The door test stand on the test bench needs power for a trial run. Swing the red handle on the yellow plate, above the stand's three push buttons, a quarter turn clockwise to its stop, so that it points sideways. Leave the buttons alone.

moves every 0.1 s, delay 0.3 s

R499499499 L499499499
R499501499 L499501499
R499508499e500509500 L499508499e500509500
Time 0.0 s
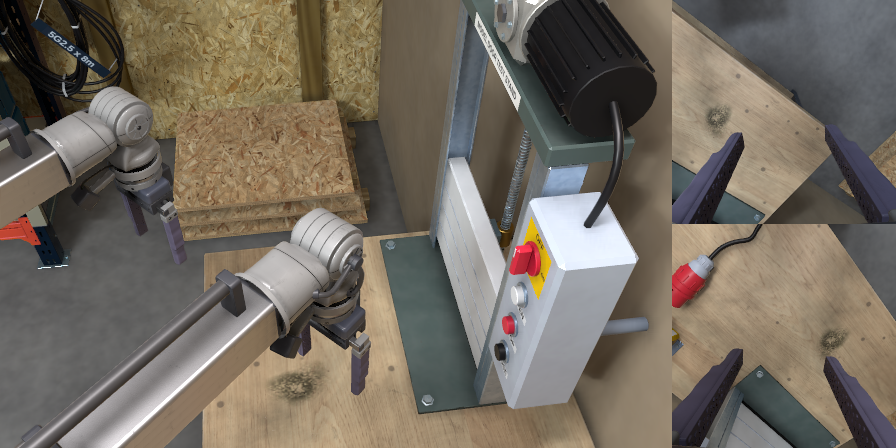C547 R493697363500600500423500564080e477634344 L428697418500600500423500564080e412634398

R499517499e500518500 L500517499e500518500
R500525500e500524500 L500525500e500524500
R500530500e500526500 L500530500e500526500
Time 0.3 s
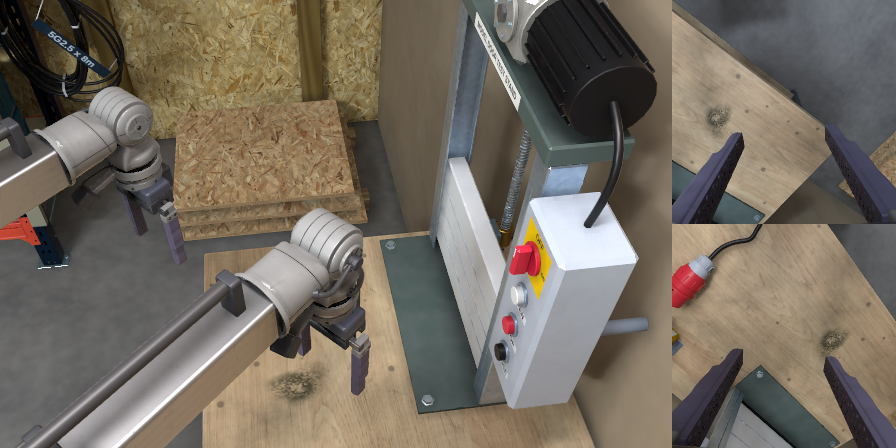C547 R493697363500600500423500564080e477634344 L428697418500600500423500564080e412634398

R500531500e500526500 L499531499e500526500
R499531499e500526500 L499531499e500526500
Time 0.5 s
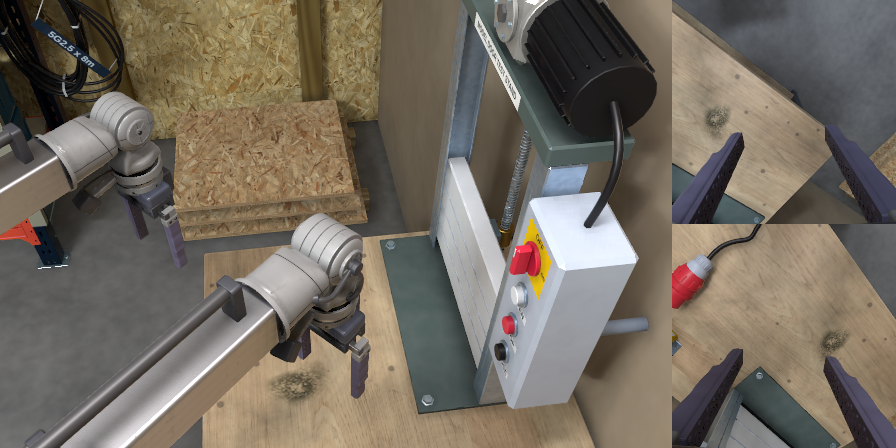C547 R493698363500600500423500564080e477637344 L428698418500600500423500564080e412637398

R499529499e500525500 L499529499e500525500
R499524499e500525500 L499524499e500525500
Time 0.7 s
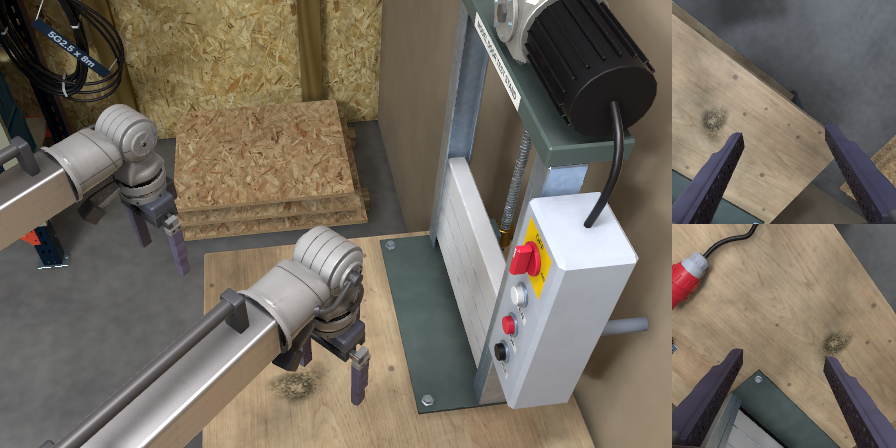C547 R493705363500600500423500564080e477642344 L428705418500600500423500564080e412642398

R499515499e500516500 L499515499e500516500
hold
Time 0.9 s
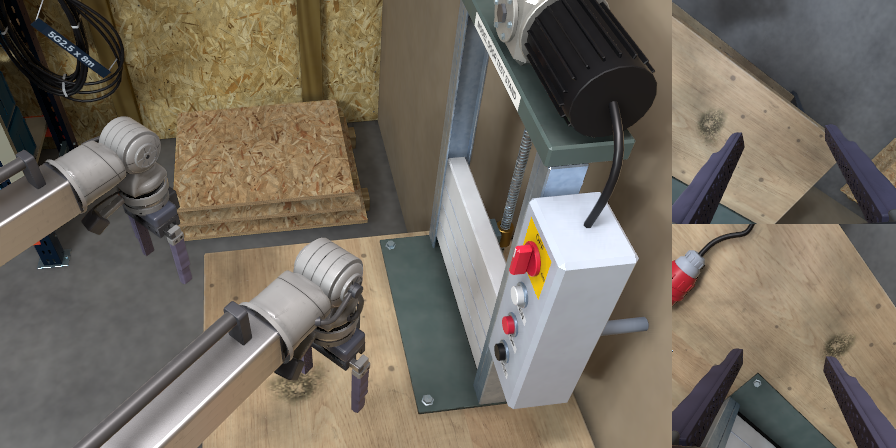C547 R493710363500600500423500564080e477647344 L428710418500600500423500564080e412647398

hold
hold
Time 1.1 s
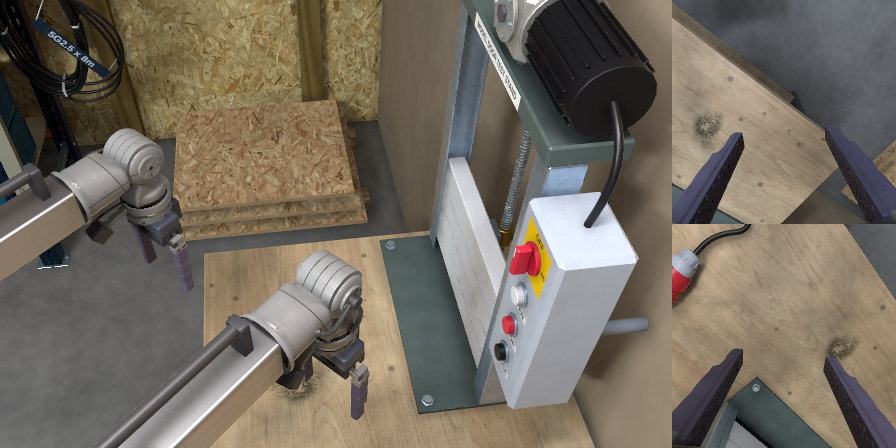C547 R493715363500600500423500564080e477652344 L428715418500600500423500564080e412652398

R501498499500499499500
R505499498499497497500
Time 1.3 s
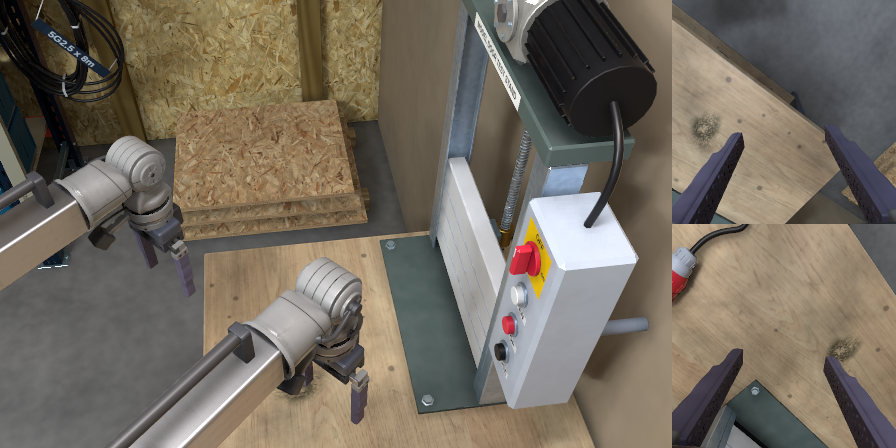C547 R493717363500600500423500564080e477654344 L428717418500600500423500564080e412654398

R511498496498493493500
R519497493496489489500
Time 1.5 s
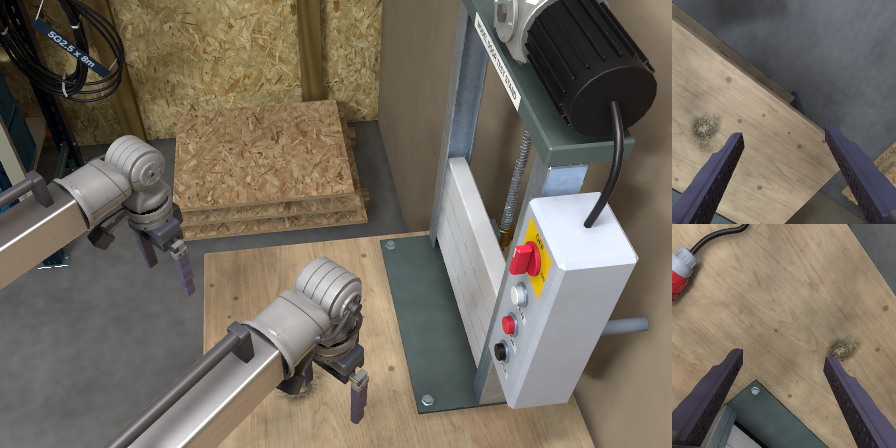C547 R493716363500600500423500564080e477653344 L428716418500600500423500564080e412653398

R527495491495483484500
R534491490492479481500
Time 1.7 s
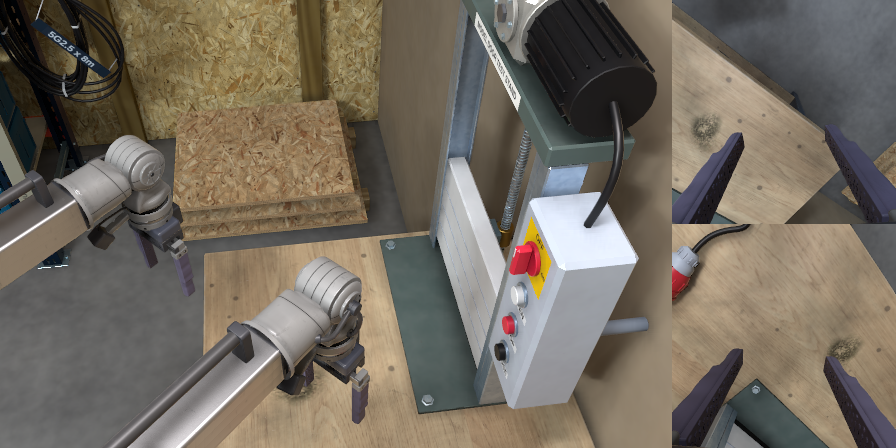C547 R494716363501600500423501563080e477653344 L428716418500600500423500564080e412653398

R539486489489475477500
R544479490485471475500
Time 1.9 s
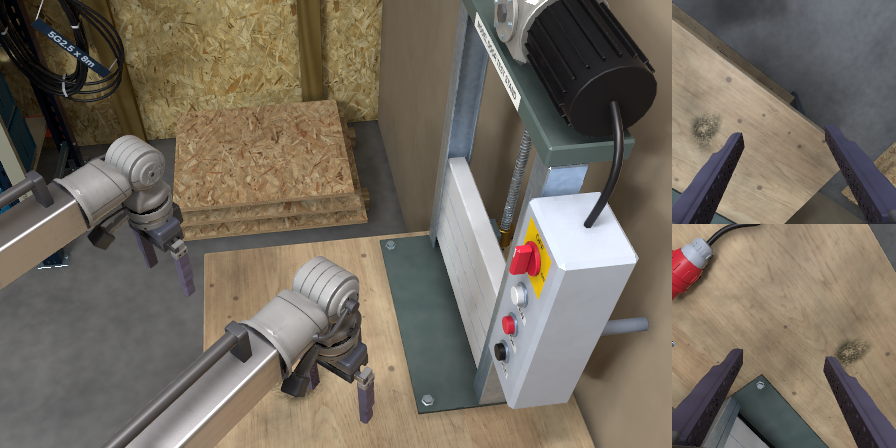C547 R497716362508600498419508558080e476653344 L428716418500600500423500564080e412653398

R545471491481468473500
R546463493476465472500
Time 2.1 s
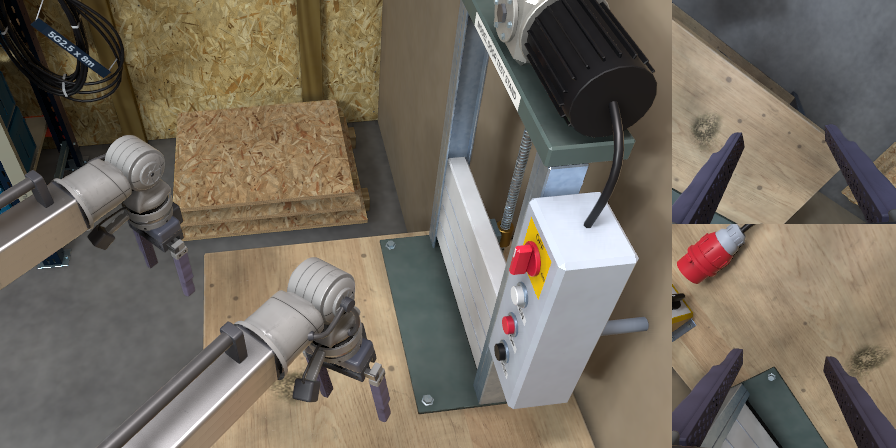C547 R503715360520598495413520546080e475653344 L428716418500600500423500564080e412653398

R543454496472464470500
R539447501468464470500
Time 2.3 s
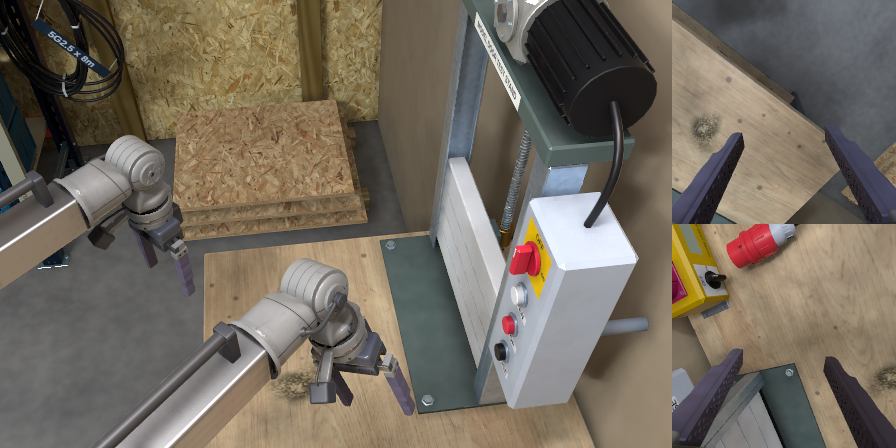C547 R512712358536593492411537527080e473653344 L428716418500600500423500564080e412653398

R533441505464465470500
R526439510462468471500
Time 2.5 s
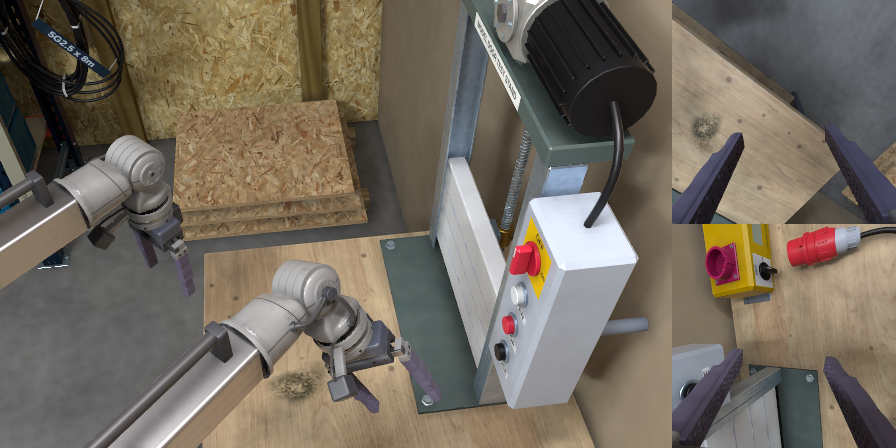C547 R518708357550586489414551508080e471653344 L428716418500600500423500564080e412653398

R519438514460471472500
R511440518460474473500
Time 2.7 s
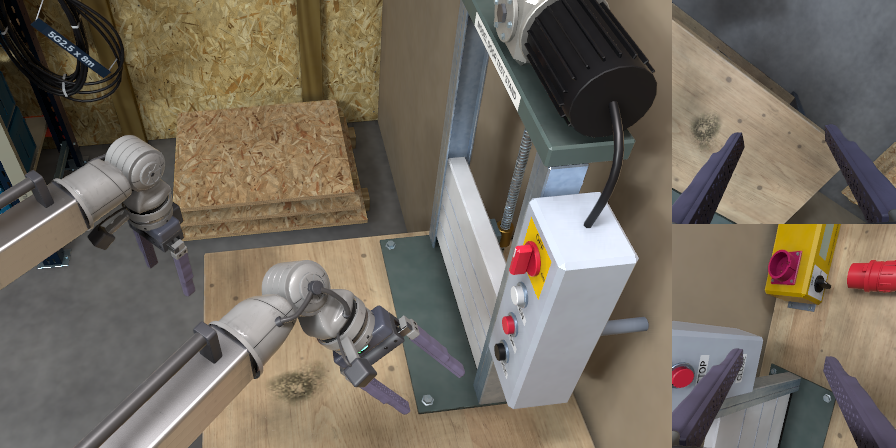C547 R527699357568573488427565478080e468653344 L428716418500600500423500564080e412653398

R505444519461478475500
R499450520464481477500
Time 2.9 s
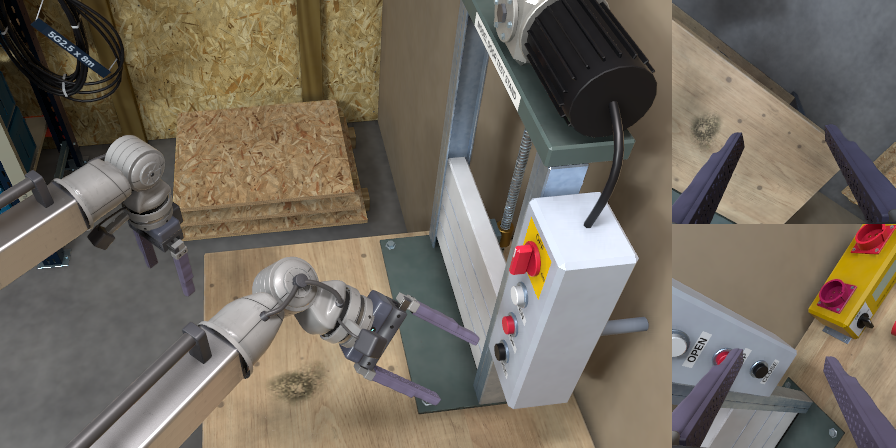C547 R533688358583556490448567447080e465653344 L428716418500600500423500564080e412653398

R496456519468485479500
R494464517473488482500
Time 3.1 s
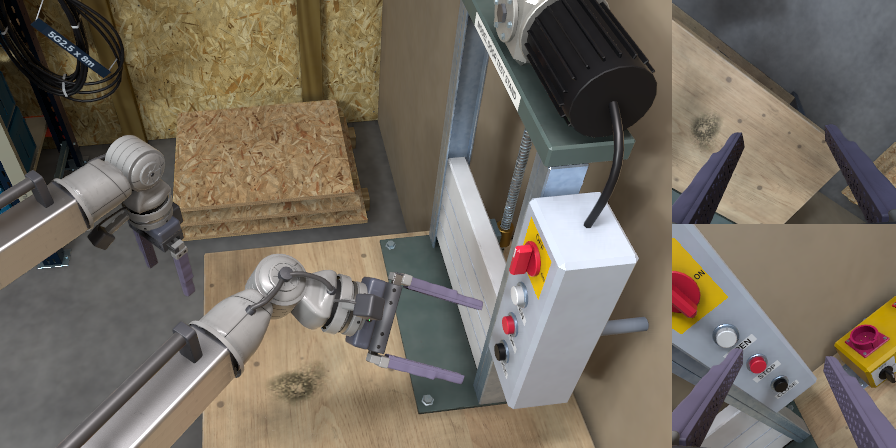C547 R537675362594534496477553418080e463653344 L428716418500600500423500564080e412653398

R493472514479491486500
R494480510485494490500
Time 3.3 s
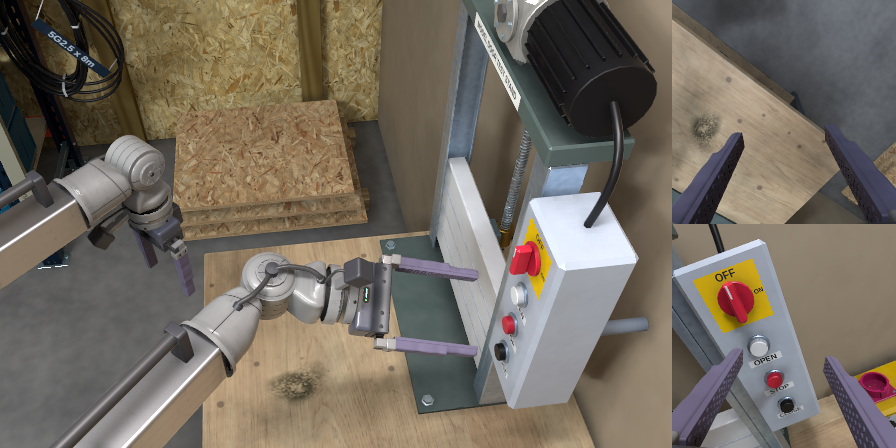C547 R537666366598519502495534406080e461653344 L428716418500600500423500564080e412653398

R496488505492497494500
hold
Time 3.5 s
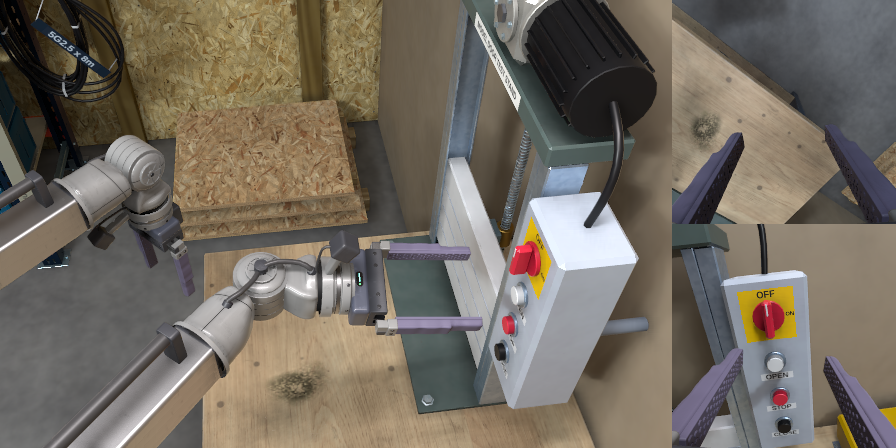C547 R536659369599508508506515401080e459653344 L428716418500600500423500564080e412653398

hold
R500498499500500500500
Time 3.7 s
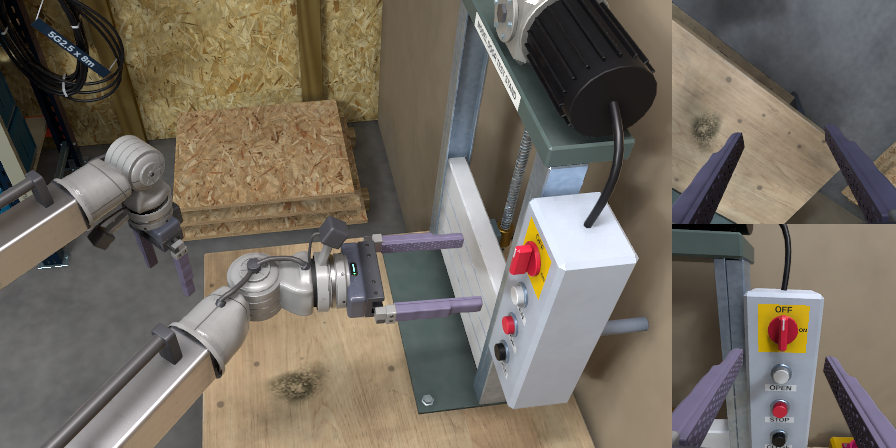C547 R535655372599502512511503401080e458653344 L428716418500600500423500564080e412653398

hold
R500499499500500500460
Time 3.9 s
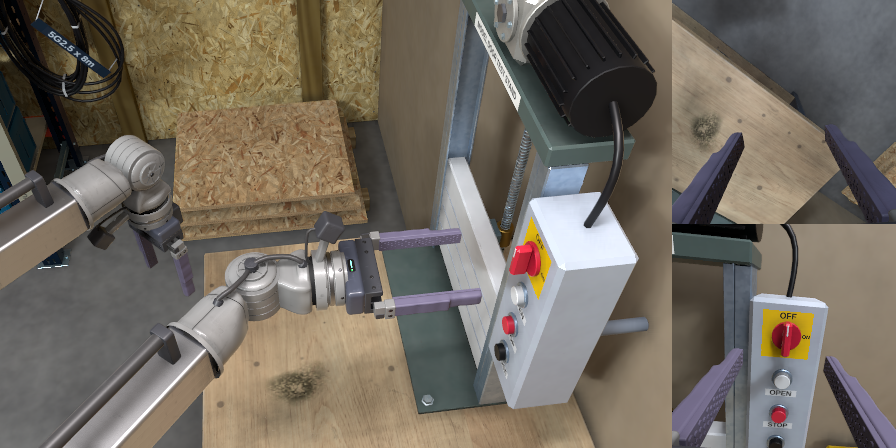C547 R534654372599500512512500401080e458653344 L428716418500600500423500564080e412653398

R507499499500500500460
R518499500500500500460
R529498501
R534498502
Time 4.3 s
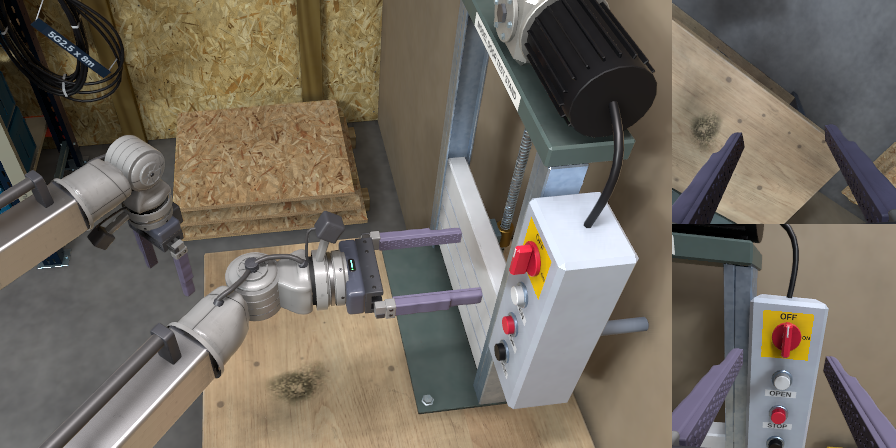C547 R535654372599500512512500401080e458653344 L428716418500600500423500564080e412653398

R530498502500500500460
R522498501500500500464
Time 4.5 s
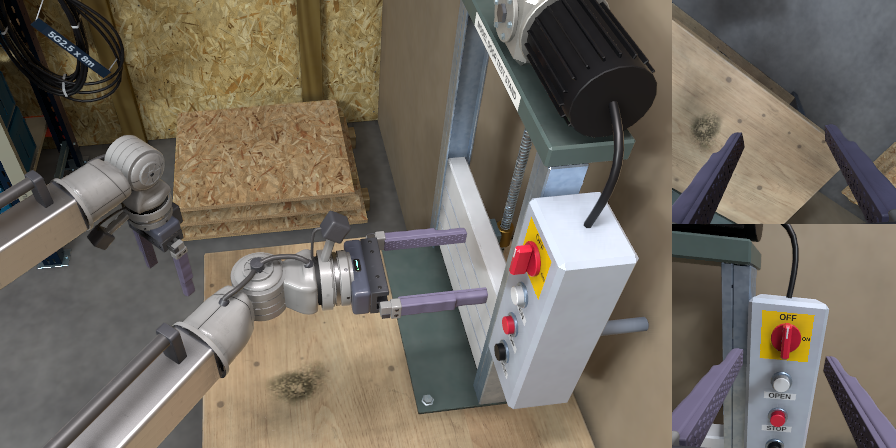C547 R536654372599500513513500401080e461653344 L428716418500600500423500564080e412653398

R513498500
R507498499
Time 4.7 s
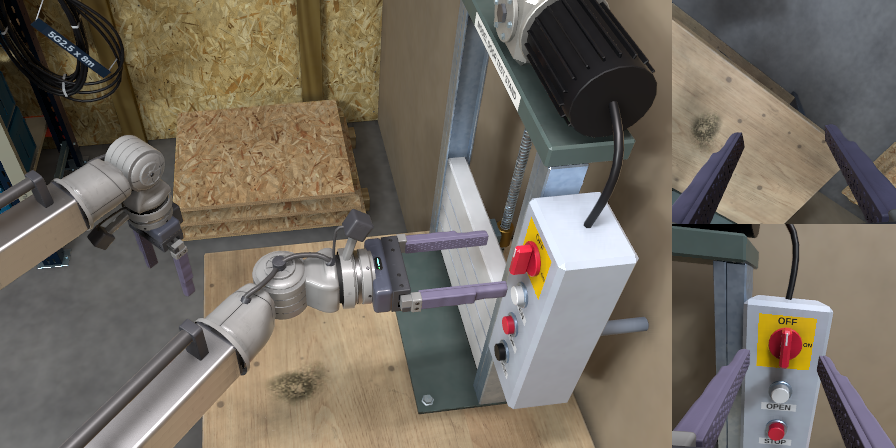C547 R542654373599500512512500401067e467653345 L428716418500600500423500564080e412653398

hold
hold
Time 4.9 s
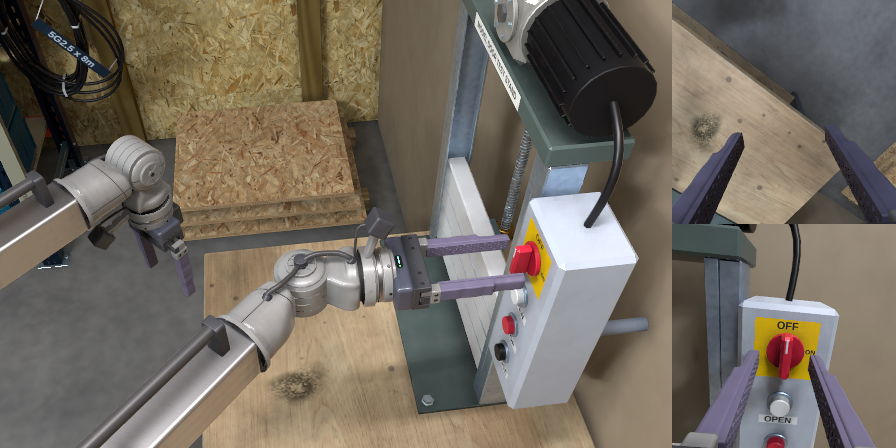C547 R548654374599500512512500401049e471653346 L428716418500600500423500564080e412653398

R499498499501500500474
hold
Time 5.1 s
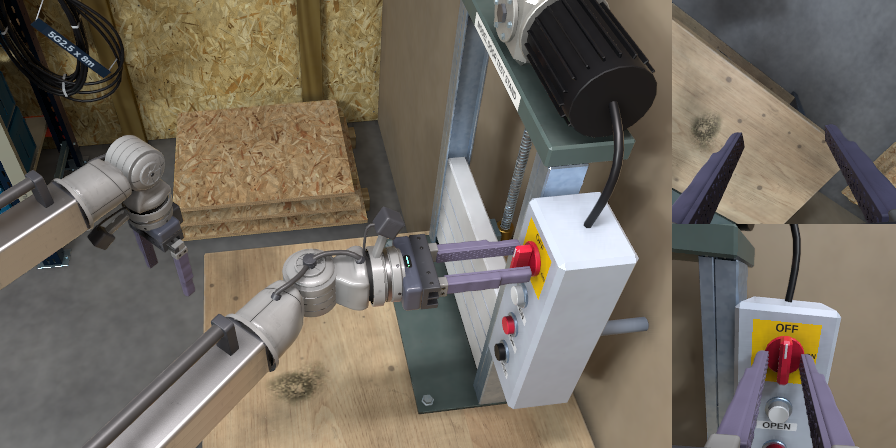C547 R551654374599500512512500401027e473653346 L428716418500600500423500564080e412653398

R500498499500500500500
hold
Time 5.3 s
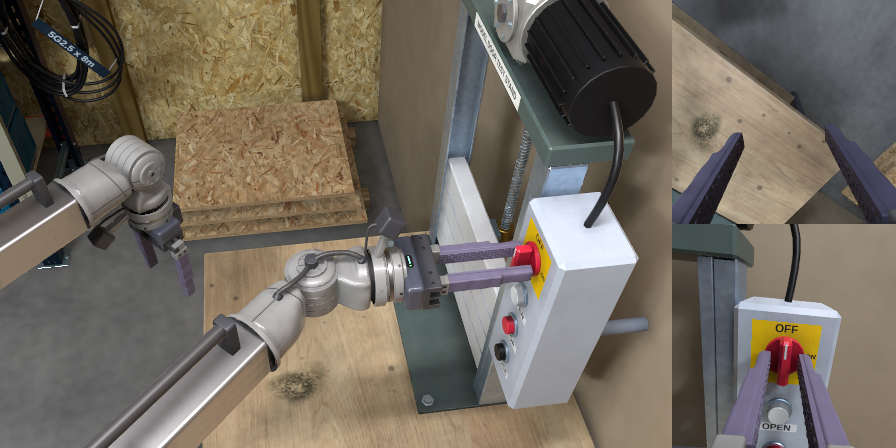C547 R551654374599500512512500401026e473653346 L428716418500600500423500564080e412653398

hold
hold
